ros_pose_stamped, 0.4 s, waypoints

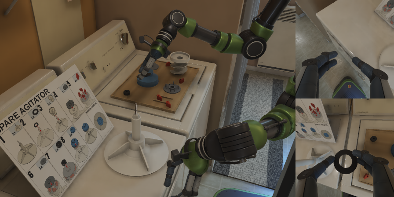R 616 51 210, 46 21 -86, 15 -98 -16, 49, tips 0 -34 145, 12 27 146, -12 37 147. L 400 520 137, 39 31 -87, 62 -79 0, 36, tips 0 27 146, 12 -26 147, -12 -26 147. Base. Camera 341 1038 776, 21 -80 -56, -97 -26 1
right_pose: {position: {x: 0.6164, y: 0.0507, z: 0.2097}, orientation: {x: -0.964, y: -0.052, z: -0.243, w: 0.097}}
right_gripper: {position: 0.0486}
right_thumb: {thumb_x: 0.0000, thumb_y: -0.0339, thumb_z: 0.1451}
right_index: {index_x: 0.0115, index_y: 0.0266, index_z: 0.1458}
right_middle: {middle_x: -0.0115, middle_y: 0.0370, middle_z: 0.1466}
left_pose: {position: {x: 0.4002, y: 0.5198, z: 0.1373}, orientation: {x: -0.913, y: -0.315, z: -0.244, w: 0.084}}
left_gripper: {position: 0.0358}
left_thumb: {thumb_x: 0.0000, thumb_y: 0.0269, thumb_z: 0.1456}
left_index: {index_x: 0.0115, index_y: -0.0260, index_z: 0.1466}
left_middle: {middle_x: -0.0115, middle_y: -0.0260, middle_z: 0.1466}
base: {forward: 0.0000, left: 0.0000, turn_left: 0.000}

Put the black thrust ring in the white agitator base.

right_pose: {position: {x: 0.5886, y: 0.1983, z: 0.2521}, orientation: {x: -0.904, y: -0.292, z: -0.294, w: 0.109}}
right_gripper: {position: 0.0340}
right_thumb: {thumb_x: 0.0000, thumb_y: -0.0269, thumb_z: 0.1442}
right_index: {index_x: 0.0115, index_y: 0.0265, index_z: 0.1459}
right_middle: {middle_x: -0.0115, middle_y: 0.0258, middle_z: 0.1455}
left_pose: {position: {x: 0.4003, y: 0.5199, z: 0.1371}, orientation: {x: -0.913, y: -0.315, z: -0.244, w: 0.084}}
left_gripper: {position: 0.0362}
left_thumb: {thumb_x: 0.0000, thumb_y: 0.0276, thumb_z: 0.1457}
left_index: {index_x: 0.0115, index_y: -0.0256, index_z: 0.1461}
left_middle: {middle_x: -0.0115, middle_y: -0.0256, middle_z: 0.1461}
base: {forward: 0.0001, left: 0.0001, turn_left: 0.000}
